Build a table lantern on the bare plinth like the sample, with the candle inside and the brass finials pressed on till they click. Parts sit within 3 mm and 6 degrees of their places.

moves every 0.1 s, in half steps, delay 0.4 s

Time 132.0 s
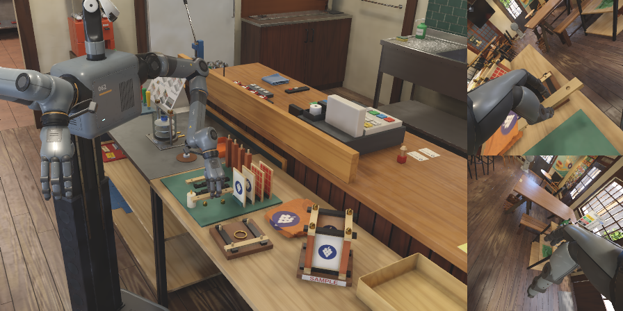C526 R403648509500600500518500402096t517487622i529606623m506607625r482607621e315600567 L486746661500600500461500592020t517471623i525435625m506436625r486457556e461652762

L521582492
L501570502
L497544504
L497520504
L500506500
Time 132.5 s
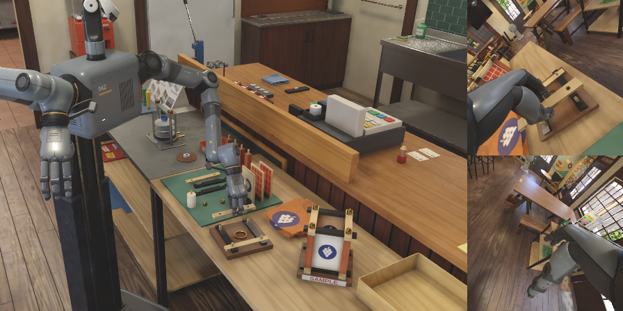C526 R403648509500600500518500402096t517487622i529606623m506607625r482607621e315600567 L505760651500600500464500593020t517471623i525435625m506436625r486457556e473660746

hold
hold
hold
L498498501
hold
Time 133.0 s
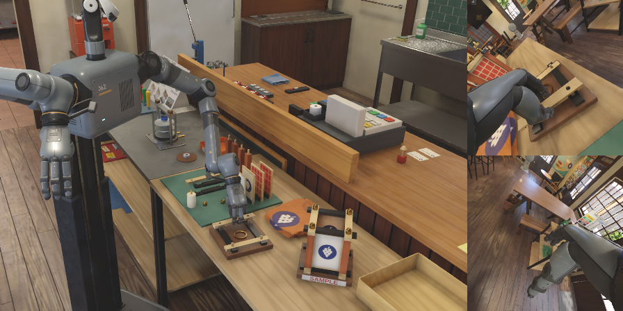C526 R402647509500600500518500402096t517487622i529606623m506607625r482607621e315600567 L505768651501600500463501593020t517471623i525435625m506436625r486457556e470668742

hold
hold
hold
L502502499
L502502499499502503500
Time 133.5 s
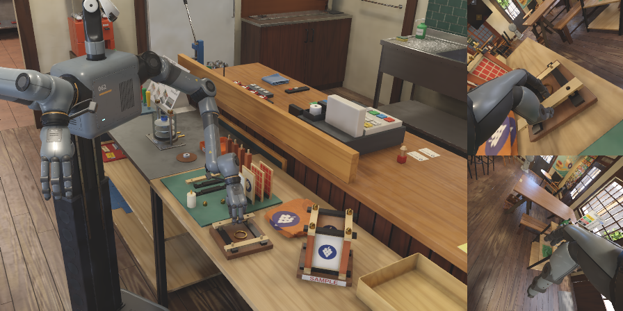C526 R403647509500600500518500402096t517487622i529606623m506607625r482607621e315600567 L505768652501600500463501593020t517471623i525435625m506436625r486457556e470668743

L500502500
L503504501499502503500
L502506499
L502506499
L498508501
L498508501
